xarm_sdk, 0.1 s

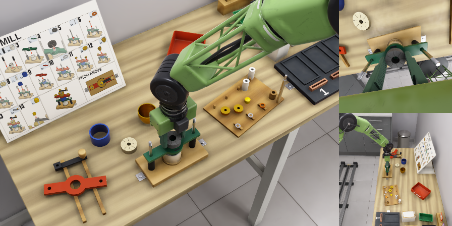R 896 111 99, 0 0 -100, -44 -90 0, 46. Base. Camera 576 704 1099, 30 -53 -79, -87 -50 1
arm.set_servo_cartesian([895.8, 111.4, 99.3, -179.9, -0.1, -26.3])
arm.set_gripper_position(375)
base.move(0.0, 0.0, 0.0)

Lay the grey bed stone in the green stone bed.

arm.set_servo_cartesian([895.8, 111.4, 97.3, -179.9, -0.1, -26.3])
arm.set_gripper_position(308)
base.move(0.1, 0.0, 0.0)
